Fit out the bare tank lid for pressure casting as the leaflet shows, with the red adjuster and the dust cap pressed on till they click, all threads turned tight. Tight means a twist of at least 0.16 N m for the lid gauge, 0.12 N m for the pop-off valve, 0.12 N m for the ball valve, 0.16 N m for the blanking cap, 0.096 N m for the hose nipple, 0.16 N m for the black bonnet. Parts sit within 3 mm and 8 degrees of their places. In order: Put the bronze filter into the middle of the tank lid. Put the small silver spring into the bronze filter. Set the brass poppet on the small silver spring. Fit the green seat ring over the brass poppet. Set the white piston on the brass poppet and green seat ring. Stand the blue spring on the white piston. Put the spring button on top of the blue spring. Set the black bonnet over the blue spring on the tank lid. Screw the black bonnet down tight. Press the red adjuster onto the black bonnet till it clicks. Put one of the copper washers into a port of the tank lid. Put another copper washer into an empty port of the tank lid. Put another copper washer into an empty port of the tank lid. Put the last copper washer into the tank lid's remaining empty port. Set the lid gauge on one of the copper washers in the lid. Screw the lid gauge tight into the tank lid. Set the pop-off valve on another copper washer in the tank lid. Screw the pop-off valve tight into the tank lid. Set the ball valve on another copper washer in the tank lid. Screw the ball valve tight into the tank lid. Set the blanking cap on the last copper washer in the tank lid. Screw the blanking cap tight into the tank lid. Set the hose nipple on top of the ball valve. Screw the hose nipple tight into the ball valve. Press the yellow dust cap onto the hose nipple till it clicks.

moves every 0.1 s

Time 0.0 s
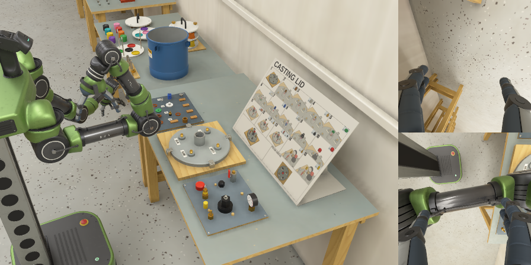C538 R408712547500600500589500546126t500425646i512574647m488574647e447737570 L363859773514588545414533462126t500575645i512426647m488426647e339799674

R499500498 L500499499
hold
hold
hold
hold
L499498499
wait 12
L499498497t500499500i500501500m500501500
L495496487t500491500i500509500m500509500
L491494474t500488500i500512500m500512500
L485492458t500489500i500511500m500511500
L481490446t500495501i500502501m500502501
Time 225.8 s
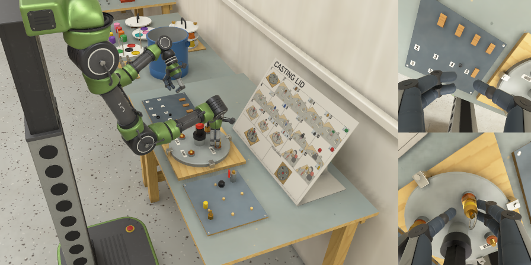C538 R518779592500600500496500400033t500476645i512527648m488524647e447724524 L471760667500600500569500428026t500522629i512479631m488479631e397727623

R503500475i500495499
R520500479i500498499
R529500488
R532499495
R529499495
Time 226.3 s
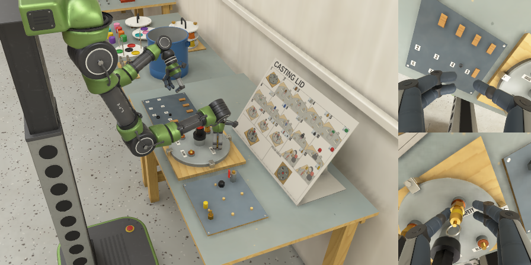C538 R524779586500600500496500400036t500469647i512522646m488523647e449724524 L471760667500600500569500428026t500522629i512479631m488479631e397727623

R518500495t500508499
Rt500507499
Rt500503500
Rt500499500
hold
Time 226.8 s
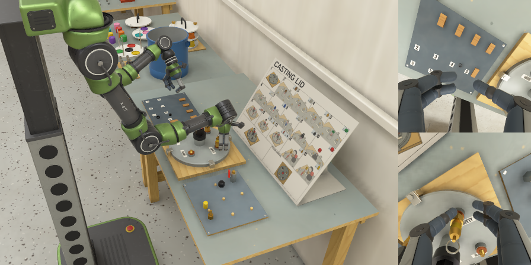C538 R529779585500600500496500400029t500477646i512522646m488523647e453722524 L471760667500600500569500428026t500522629i512479631m488479631e397727623

hold
R500499500
R500499500
R500499501
hold
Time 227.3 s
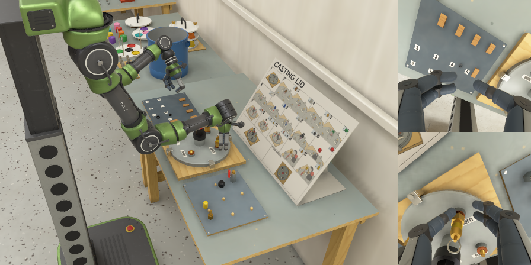C538 R529779585500600500496500400030t500476646i512522646m488523647e453722525 L471760667500600500569500428026t500522629i512479631m488479631e397727623

hold
hold
R507500512
R511500523
R496499524
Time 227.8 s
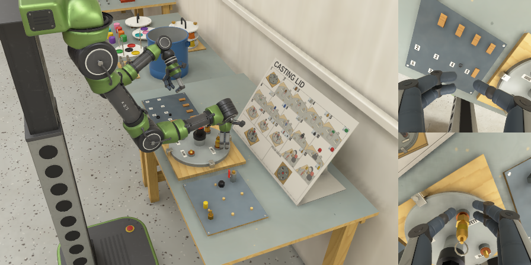C538 R531779589500600500496500400030t500476646i512522646m488523647e456721527 L471760667500600500569500428026t500522629i512479631m488479631e397727623

R473499515
R454500507
R448500501
R467499489m500492498
R489499477m500497499
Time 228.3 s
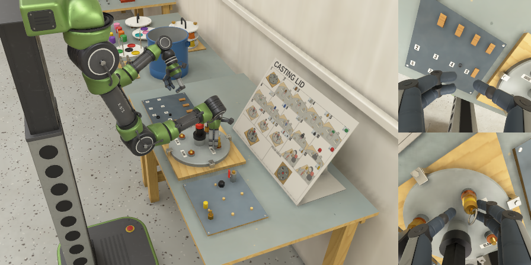C538 R517779592500600500496500400032t500476646i512526647m488523647e446725524 L471760666500600500569500428026t500522629i512479631m488479631e397727623

R513499477
R526500484i500499500m500501500
R531500492
R533500497
R530500508t500506499
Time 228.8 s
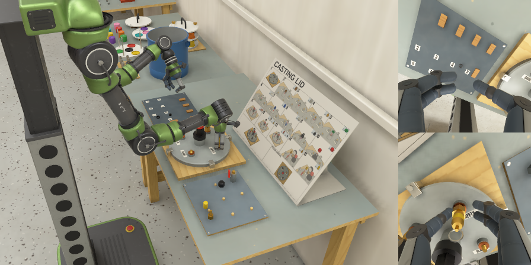C538 R526779587500600500496500400035t500471646i512523646m488523646e451723524 L471761667500600500569500428026t500522629i512479631m488479631e397727623

R522499520t500506499
R498499521t500502499
R473499515
R454500507
R450499502m500497500
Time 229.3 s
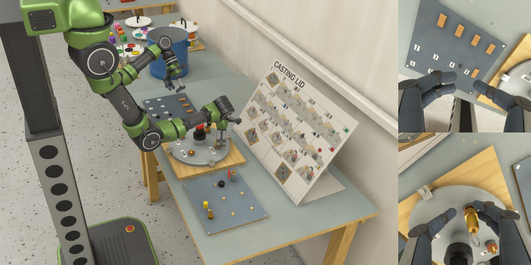C538 R525779592500600500496500400033t500476645i512523646m488529647e452722526 L471760667500600500569500428026t500522629i512479631m488479631e397727623

R467499489m500493499
R490499477t500500501i500494499
R513500477m500499500
R526500484
R531500492
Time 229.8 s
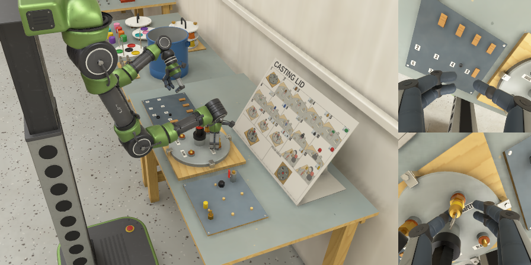C538 R520779587500600500496500400031t500475646i512523647m488523647e447725523 L471760667500600500569500428026t500522629i512479631m488479631e397727623

R533499497
R531500508t500506498
R523499520t500506498
R498499521t500502499
R473499515
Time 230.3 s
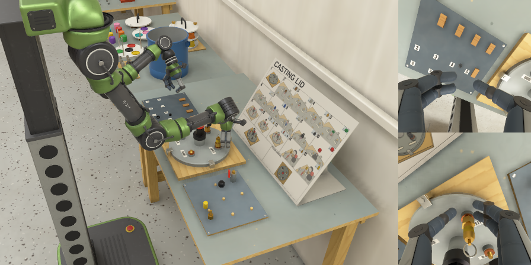C538 R531779591500600500496500400030t500477645i512523647m488523647e457720528 L471760667500600500569500428026t500522629i512479631m488479631e397727623

R454500507
R449499502t500499500
R467499489m500493498
R490500478
R513500477m500499500
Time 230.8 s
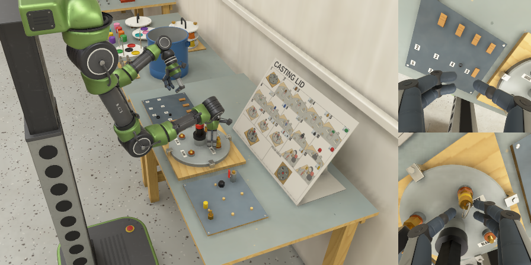C538 R517779590501600500496500400031t500476645i512524647m488523646e445725523 L471760667500600500569500428026t500522629i512479631m488479631e397727623

R526500484
R531500492
R533499497t500501500
R530500508t500506500
R522499520t500506499
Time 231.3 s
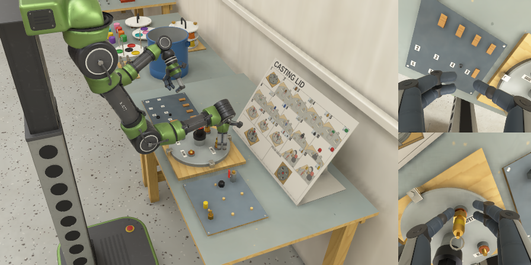C538 R529780587500600500496500400032t500474646i512523647m488523647e453722525 L471761667500600500569500428026t500522629i512479631m488479631e397727623

R498499522
R473499515t500501500
R454499507t500499500
R449499501
R467499489m500493498
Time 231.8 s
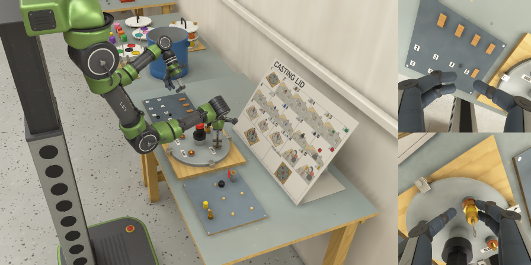C538 R521780592500600500496500400034t500476645i512528648m488525647e448724525 L471760667500600500569500428026t500522629i512479631m488479631e397727623

R490500477m500497499
R513500477m500499500
R526500484
R531500493
R532499496
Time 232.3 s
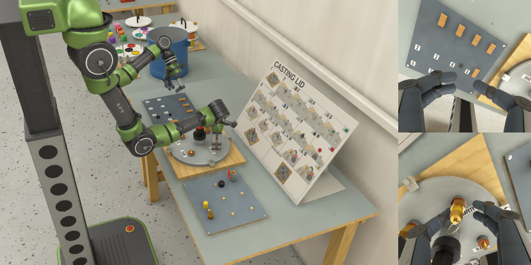C538 R523780587500600500496500400036t500470646i512523647m488523647e449724523 L471760667500600500569500428026t500522629i512479631m488479631e397727623

R523499503t500506499
R509499509t500507499
R492499511t500502500
R482499508
R482499503
